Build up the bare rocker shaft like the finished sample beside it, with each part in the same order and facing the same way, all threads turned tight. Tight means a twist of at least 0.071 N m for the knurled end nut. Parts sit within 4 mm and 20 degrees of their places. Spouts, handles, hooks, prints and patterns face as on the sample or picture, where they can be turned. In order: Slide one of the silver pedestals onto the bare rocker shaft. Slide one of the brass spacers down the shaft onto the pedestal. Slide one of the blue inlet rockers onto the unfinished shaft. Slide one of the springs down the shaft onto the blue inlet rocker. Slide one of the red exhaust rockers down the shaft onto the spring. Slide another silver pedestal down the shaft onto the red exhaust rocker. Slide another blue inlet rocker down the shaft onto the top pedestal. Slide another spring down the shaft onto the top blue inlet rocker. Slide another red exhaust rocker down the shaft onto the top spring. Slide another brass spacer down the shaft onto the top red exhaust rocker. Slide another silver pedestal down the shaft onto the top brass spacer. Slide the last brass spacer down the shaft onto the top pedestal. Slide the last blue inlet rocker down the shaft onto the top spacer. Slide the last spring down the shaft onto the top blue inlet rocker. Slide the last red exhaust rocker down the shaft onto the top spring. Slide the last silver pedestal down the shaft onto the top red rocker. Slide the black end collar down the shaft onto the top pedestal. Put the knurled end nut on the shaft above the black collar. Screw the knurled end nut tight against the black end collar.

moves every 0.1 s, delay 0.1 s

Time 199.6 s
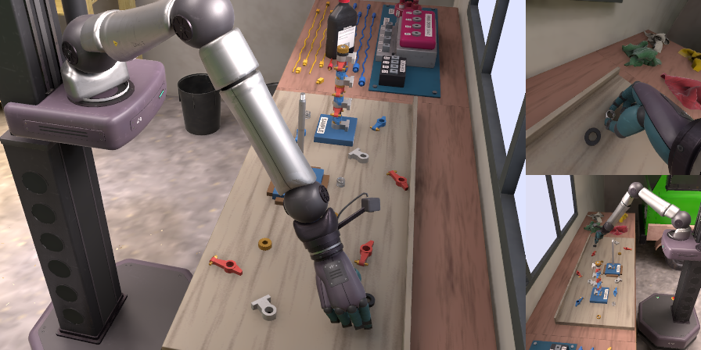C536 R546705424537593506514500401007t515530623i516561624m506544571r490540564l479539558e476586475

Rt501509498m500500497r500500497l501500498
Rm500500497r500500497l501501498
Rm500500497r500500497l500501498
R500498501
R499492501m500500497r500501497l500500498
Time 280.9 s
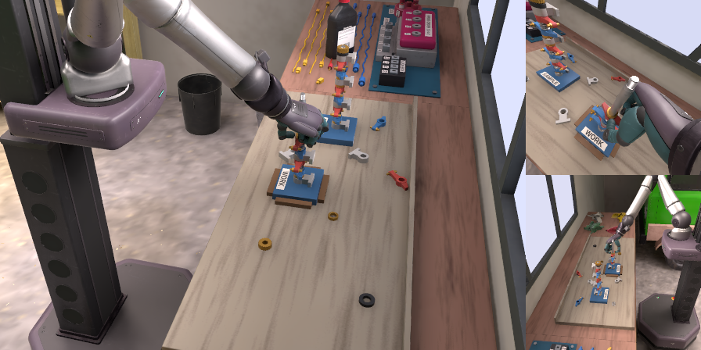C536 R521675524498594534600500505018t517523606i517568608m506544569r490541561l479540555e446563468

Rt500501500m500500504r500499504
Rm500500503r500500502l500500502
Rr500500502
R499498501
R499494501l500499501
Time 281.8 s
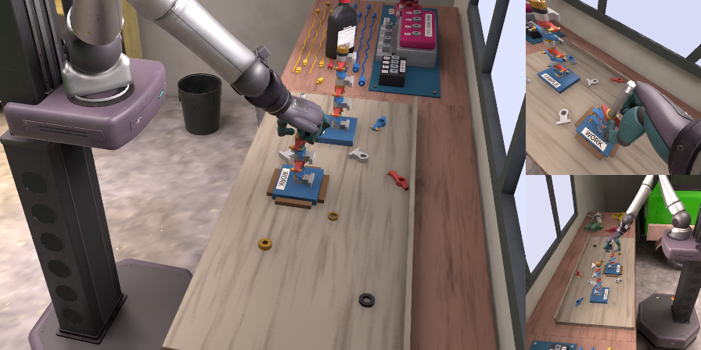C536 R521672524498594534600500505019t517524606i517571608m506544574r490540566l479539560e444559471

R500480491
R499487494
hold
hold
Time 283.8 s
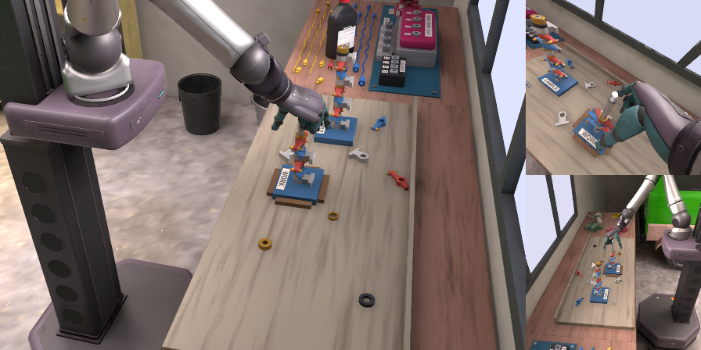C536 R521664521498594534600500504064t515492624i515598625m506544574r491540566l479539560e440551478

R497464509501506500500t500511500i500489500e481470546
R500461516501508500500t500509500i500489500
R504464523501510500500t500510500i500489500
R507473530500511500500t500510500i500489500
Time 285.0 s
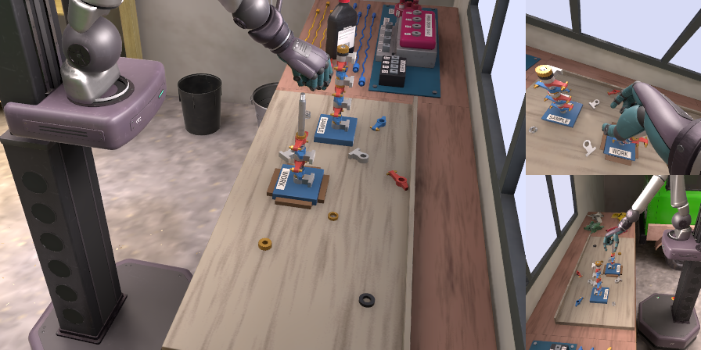C536 R528654547513593534593500464021t515520625i516569626m506544574r491540566l479539560e441537520

R495552520501522499500t499502500m500500501r500500501l500499500
R490555516501522499500l500500501
R485555513501522499500t500501500i500501500
R479554509500521499500
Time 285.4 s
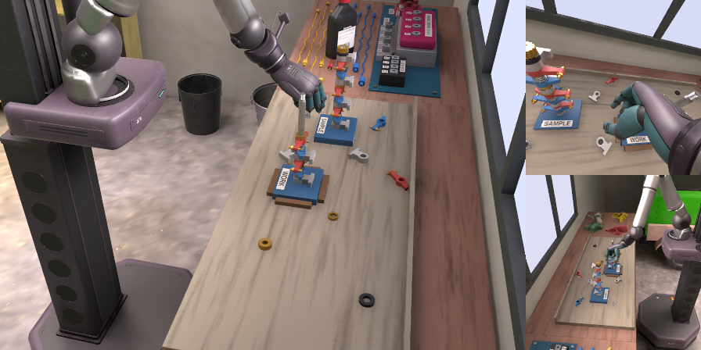C536 R527673554522593530580500441019t515523624i515570626m506544574r491540566l479539559e461546522

R474552506500520499500
R472545503500516500500
R474537501500513500500
R480528500500508500500
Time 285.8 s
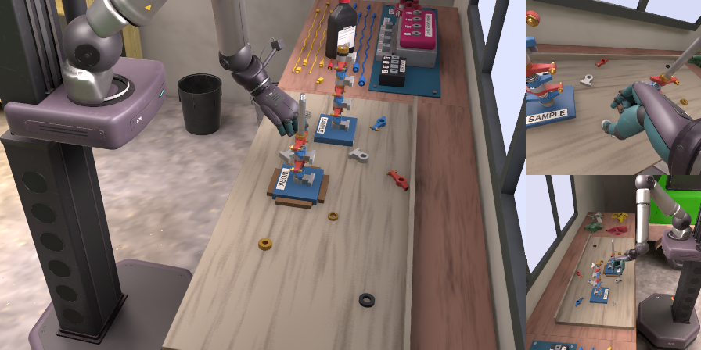C536 R519691556528593525565500424019t515523624i515570625m506544574r491540566l479539560e479561529

R486521499500505500500
R493512499
R496505499500501500500
hold
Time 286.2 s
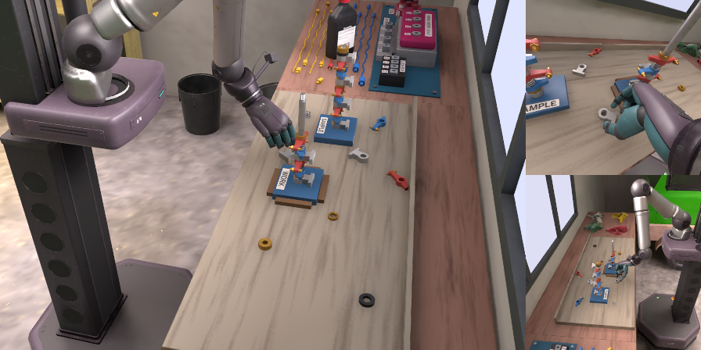C536 R515698556530593523560500420019t515523624i515570625m506544574r491540566l479539560e485569533

hold
hold
R502505496500499500500
R504510493500498500500
R504515493500498500500
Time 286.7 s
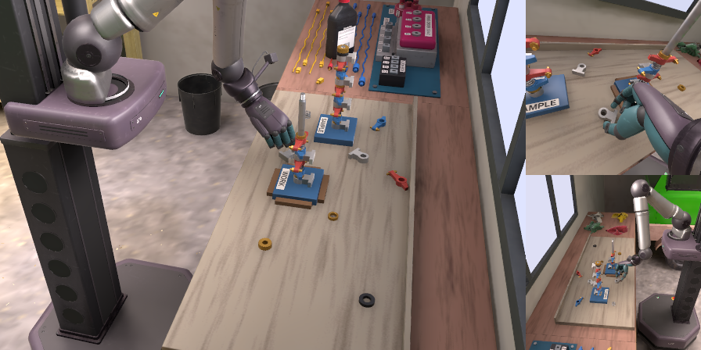C536 R515698556530593523560500420019t515523624i515570625m506544574r491540566l479539560e486570533

R502515496t500505500i500495500
R500513498
R500508499t500505500i500495500
R499504499
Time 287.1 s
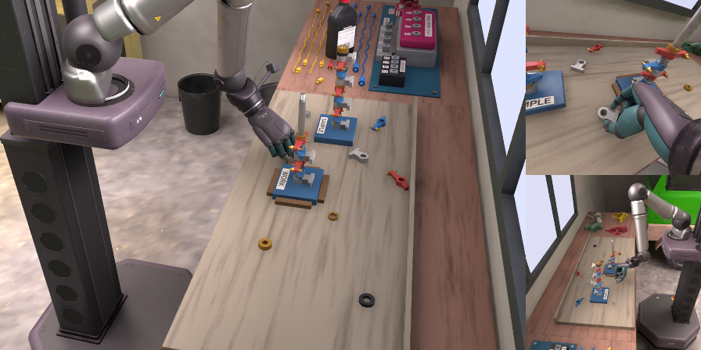C536 R516704554529593523562500421013t515527624i515566626m506544574r491540566l479539560e489576533

Rt500507498i501492498m500500499r499500498l500500499
Rt501513496i502486496m500500497r500500497l500500497
Rt501517495i502484495r500500497
Rt501515496m500500497r500500497l501500497
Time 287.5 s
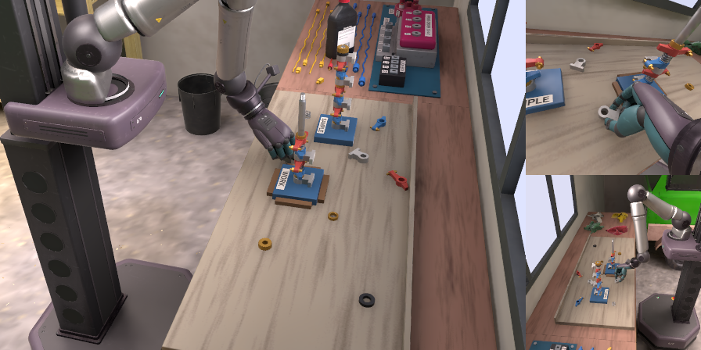C536 R516705554529593523562500421007t515531624i516562625m506544573r490540565l479539558e490576533

Rm500500497r500500497
Rm500500497r500500497l501501498
Rt502515495i503485495m500500497r500500497l500500498
Rm500500497r500500497l500500498
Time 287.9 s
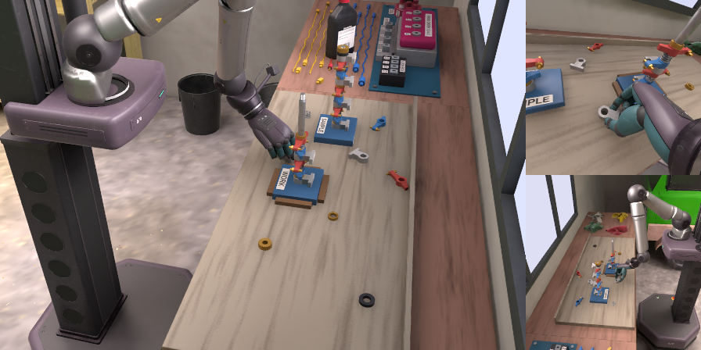C536 R516705554529593523562500421006t515532624i515562625m507544569r490540561l479540555e490576533

hold
Rm500500497r500501498l500501498
R499498500
R499492500500499500500
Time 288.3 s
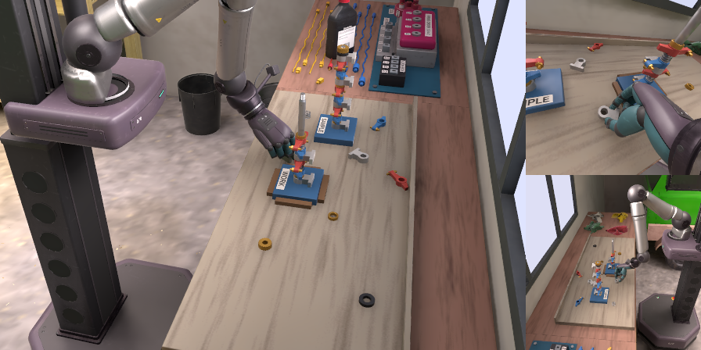C536 R516705554529593523562500421006t515532624i517562625m507544566r491540558l479540553e490576533

R501483500500497500500m500501498r499501499l500501499
R506471501500493499500
R511462502500488499500
R516459503500482500500r500501499
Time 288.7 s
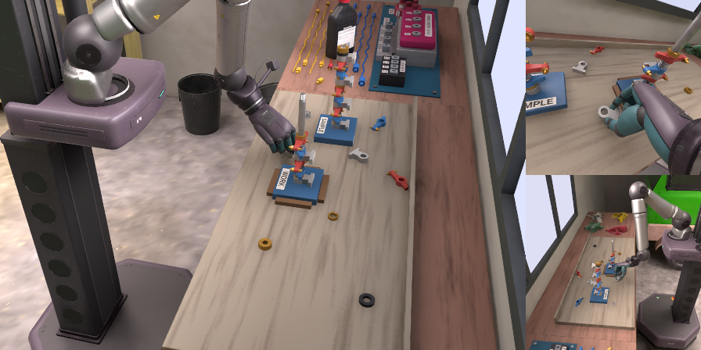C536 R517700554529593524564500423006t515532624i517562625m507545563r490541557l478541551e487571532

R519460504500478500500
R521464503500477500500
R522466504500476500500
R523468504500476500500
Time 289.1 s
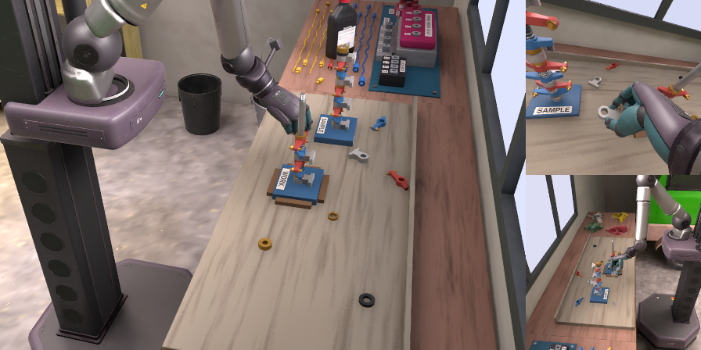C536 R523686556522593530581500441007t515532624i517562625m507545563r490542556l478542551e476558526

R524468504501476500500
R524468503501476500500
R524467503501476499500
R524465502500476499500
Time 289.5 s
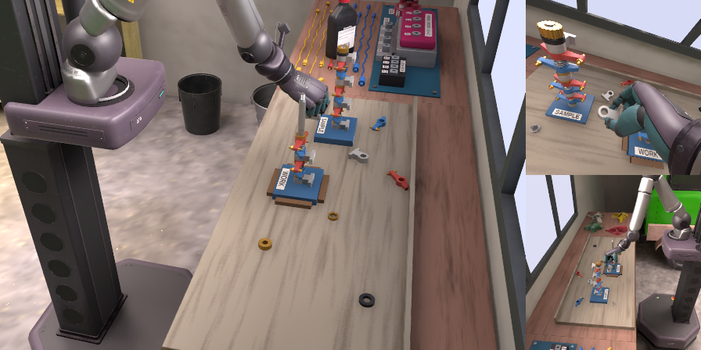C536 R531676558512593536594501467007t515532624i517562625m507545563r490542556l478542551e467551519

R524463500500476500500
R523460498500476500500t503514496r500501499
R521458496500476500500
R518457493500476500500
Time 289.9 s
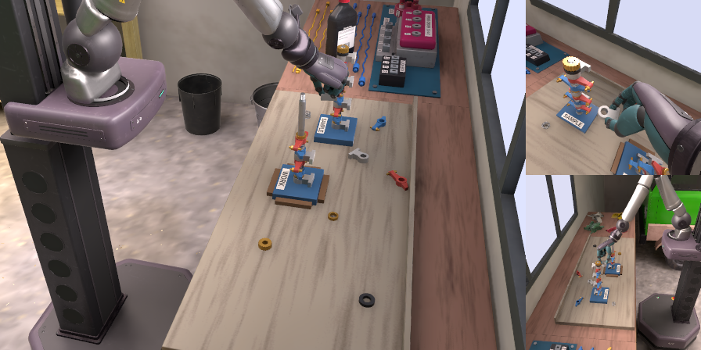C536 R540663559501593537600500496007t515532624i517562625m507545563r490542556l478542551e462548511

R515456490501476500500
R509456486501476500500
R504457482501477500500
R498459478501476499500e490505475
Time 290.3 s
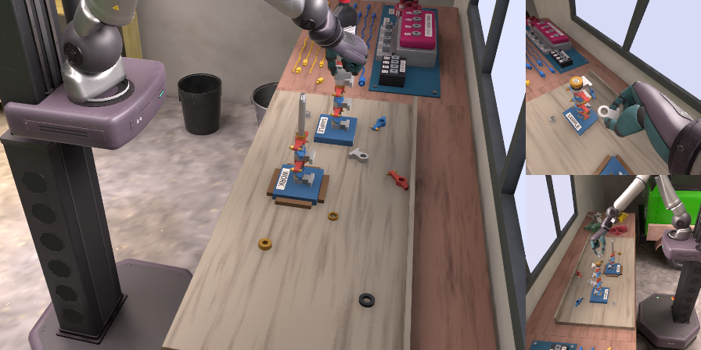C536 R545648556490593536597501525007t516532624i517562625m507545563r490543556l478542551e458550499

R493463476501476500500e491505477
R489468474501476500500
R486473473500476500500
R484480473500476500500
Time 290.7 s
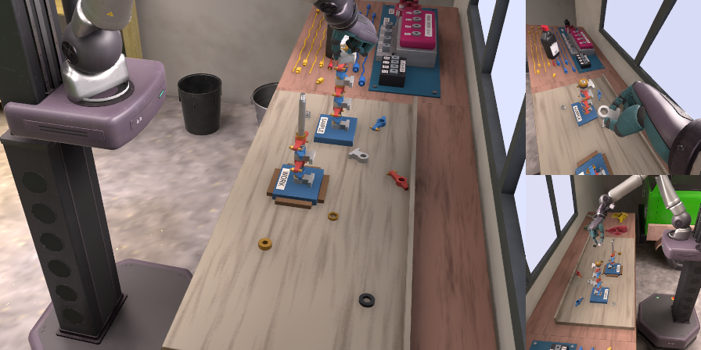C536 R544635548481593532585500552007t516532624i517562625m507545563r490543556l478542551e455551491

R482486474500476500500
R481494474500476501500
R480500474500476501500
R480508476500476501500
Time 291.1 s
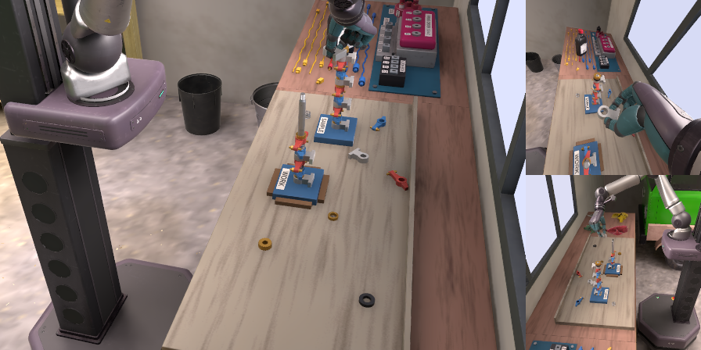C536 R538629538473593525566500575007t516532624i517562625m507545563r490543556l478542551e454555484

R479513476501476500500
R479519477500476500500
R480522478500477500500
R482522483500480500500
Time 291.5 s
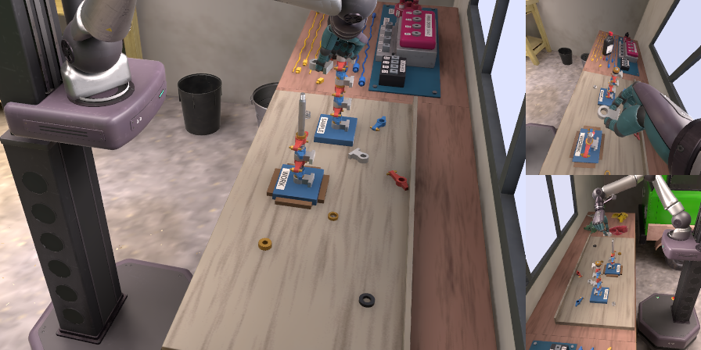C536 R531633529466593516542500591007t516532624i517562625m507545563r490543556l478542551e457560478

R486520487500485500500
R491513492500491500500
hold
hold
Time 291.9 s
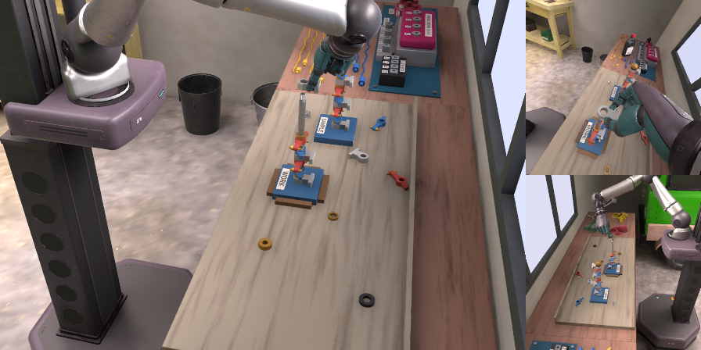C536 R526640523464593509523499597007t516532624i517562625m507545563r490543556l478542551e459565475

hold
R499503500
R499508500
R499512500499501501500
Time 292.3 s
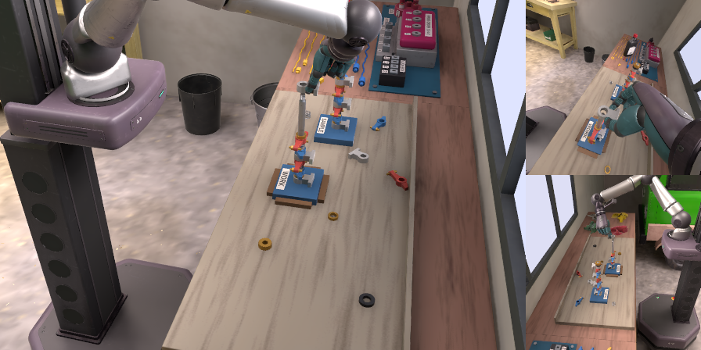C536 R525642523464593508522500598007t516532624i517562625m507545563r490543556l478542551e460566475

R499514500
R499516500500501500500
R499518500
R499523500500501499500
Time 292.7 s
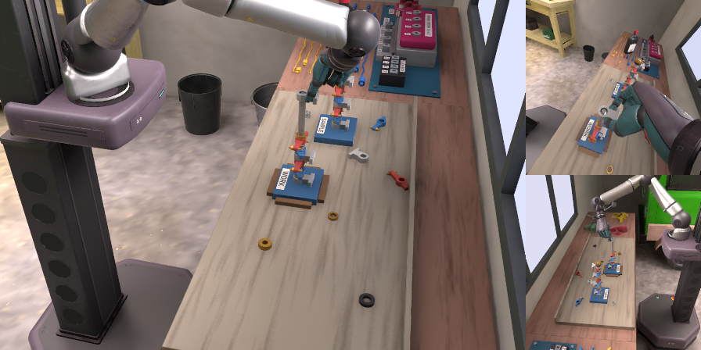C536 R525648523463593509523500597007t517532624i517562625m507545563r490543556l478542551e462568474

R499529500
R499536500500501500500
R499539500500501500500
R499534500
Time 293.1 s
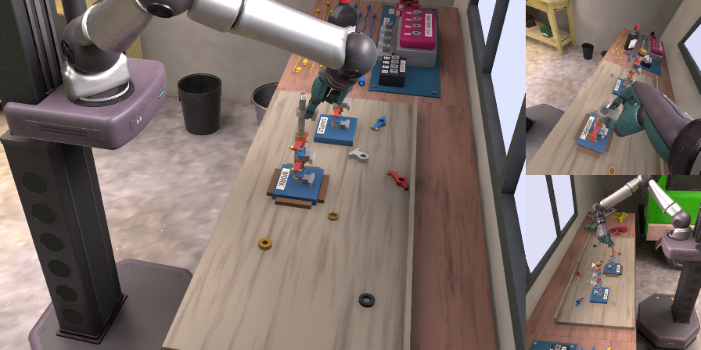C536 R525658523463593509524500597007t517532624i517562625m507545563r490543556l478542551e464572472

R498527499500501500500
R499517500
R499509500
R499504500
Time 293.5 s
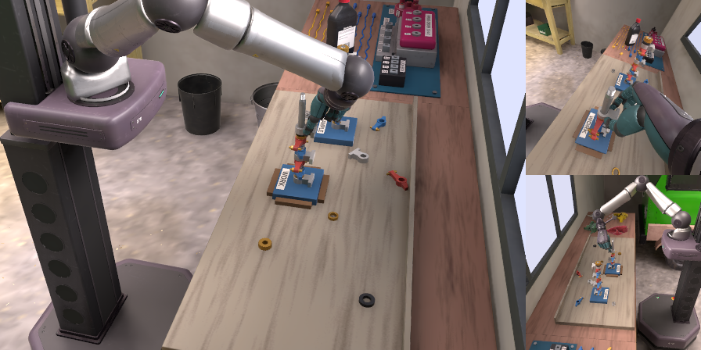C536 R525667523463592509525500597007t517532624i517562625m507545563r490543556l478542551e467577471

hold
hold
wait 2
Rt501509498i500493499
Rt499494502i498512503m500499503r500500501
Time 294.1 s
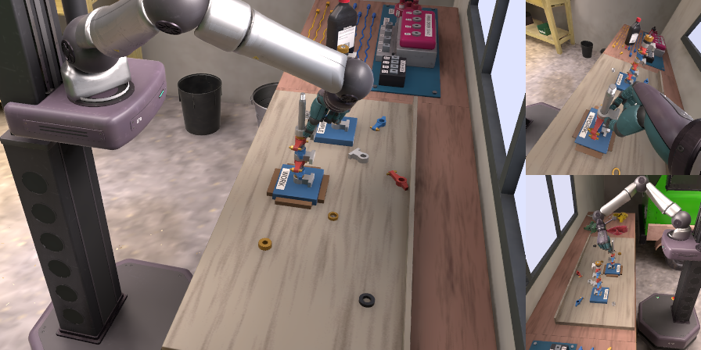C536 R525668523463593509525500597007t517532624i517562625m507545563r490543556l478542551e467578470

Rt499475503i499527502m500499507r500497503l500500501
Rt498461500i499538499m499499509r500499505l501499503
Rt499466498i500529497r500498508l500498504
Rt500479496i501518496m500500505l501498507
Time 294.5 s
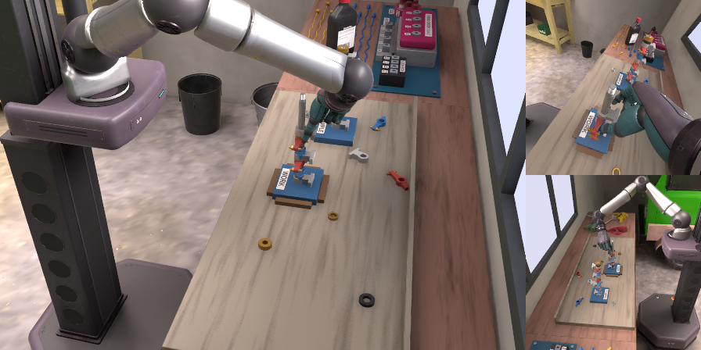C536 R525668523463593509525500597042t515509627i515588628m506544569r490541559l478541552e467578471

hold
Rt500496499i500503499r500500502
hold
R499498500t500505501i500494501
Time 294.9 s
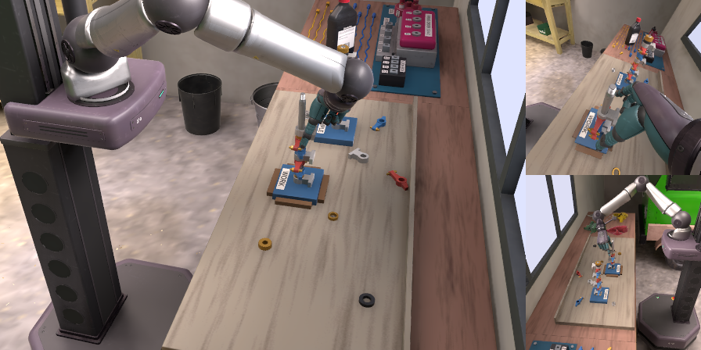C536 R525668523463593509525500597071t515488623i516604624m506544574r490540565l479539559e467578471

R500493499t500511501i500488501
R501487496t500514501i500487500
R504483490500501499500t500511498i500488493
R508485482t500510492i500487484
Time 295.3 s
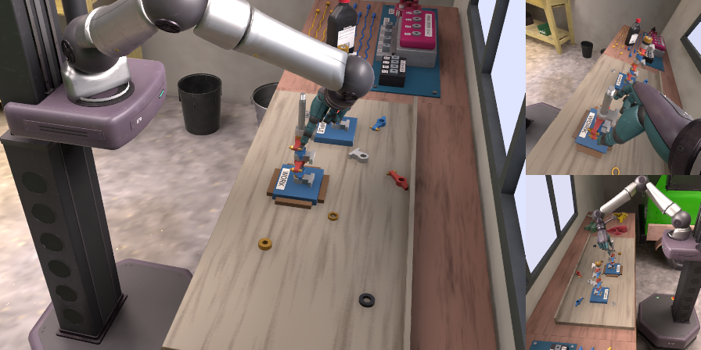C536 R526666523463593509525500597055t515499624i515593625m506544574r490540566l479539559e466577471

R513494472500502499500t500512484i500489484
R517506465500502500500t500510485i501490490
R518522462500503500500t501511490i501497497
R517535463499504499500t500504496i500496499
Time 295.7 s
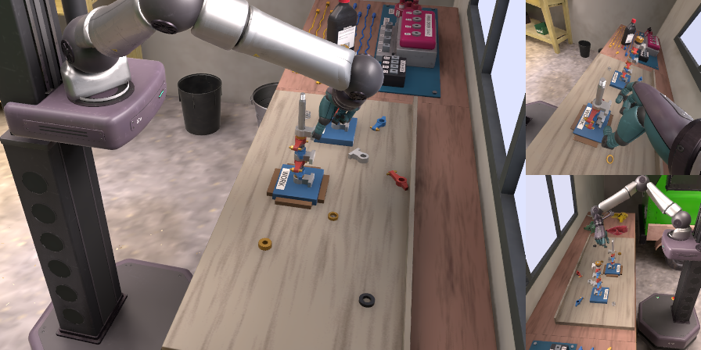C536 R530663514464593510527500596031t516514610i516577608m506544574r490540566l479539559e466578469

R513545467499506498500t500503499i500497500
R510551471499507498500t500500499i500498499
R507554476499506498500t501504499i501496499m500500498r500500499l500500499
R506554479499505499500t500500499i500499500m499500500r500500501l500500501
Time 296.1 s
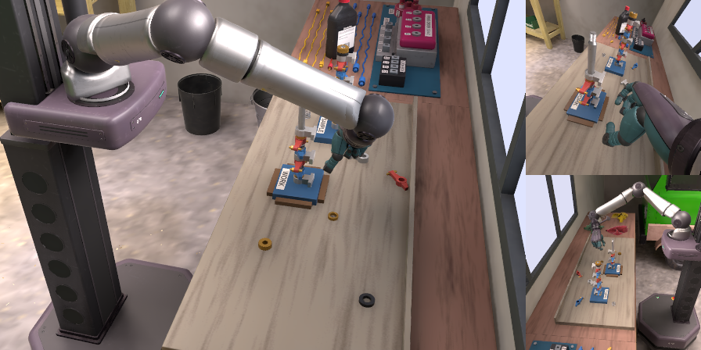C536 R536678502466593512533500595024t516519607i517573608m506544574r490540566l479539559e470589466

R504549484499504499500t500503499i501496499m500500499r500500499l500500499
R502543488t500499500i500500501m500500501r500500501l500500501
R501534493t500503500i500497499m500500499r500501499l500500499
R500525496t500500501i499503501m500500501r500500501l500500501
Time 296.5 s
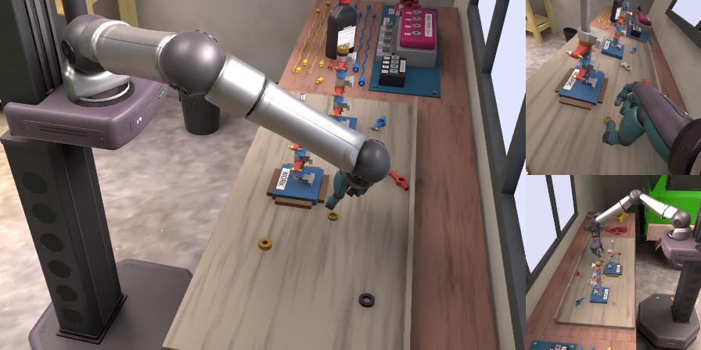C536 R538696496467594513538500593020t516522606i517569607m506544573r490540565l479539559e473602463

R500514498
R499506500
hold
hold
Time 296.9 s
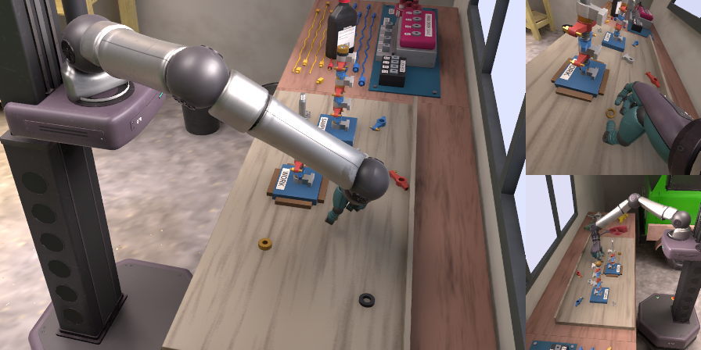C536 R538703494468594513538500593021t516522606i517572608m506544574r490540566l479539560e474607463

hold
R501504504500501499500
R502509508
R502514508
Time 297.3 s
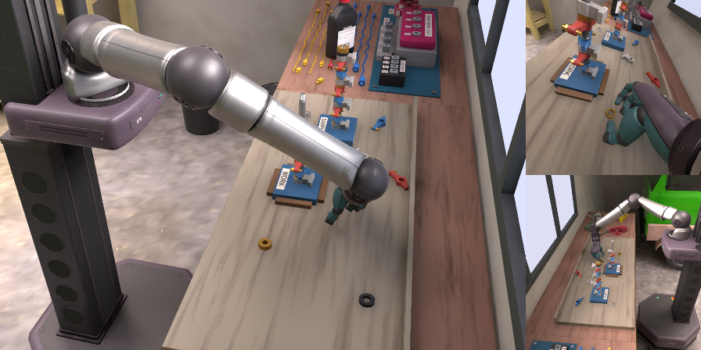C536 R538704495468594513538500592021t516522606i517572608m506544574r490540566l479539560e474607463

R501516504t501505500i501495500
R499515501
R498511500i501495500
R498507500i500497500
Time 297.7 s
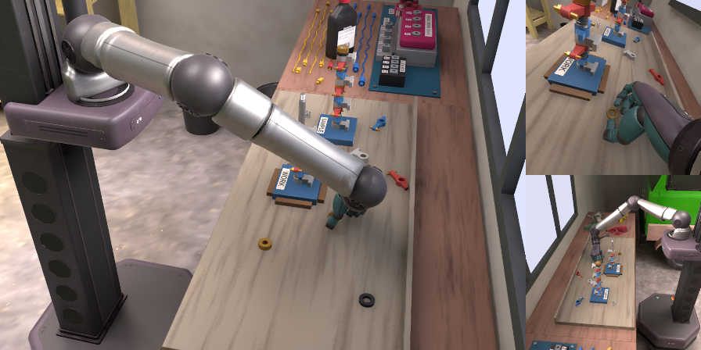C536 R539709497469594513539500592015t517526606i517568608m506544574r490540566l479539560e476611464

R499503500t500501500
Rt500502500
Rt499499500i500498499l500500499
Rt499501500i500496499m500500497r500500498l500500498
Rr500500497l501500497
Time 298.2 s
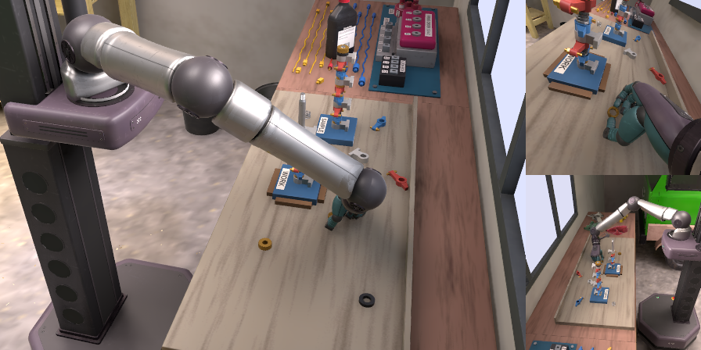C536 R539710497469594513539500592012t518527606i517566607m506544574r490540566l479539560e476612464

Rm500500497
Rt499502500i500498500m500500497r500500497l501500497
Rm500500497
Ri500497500m500500497r500501498l500501498
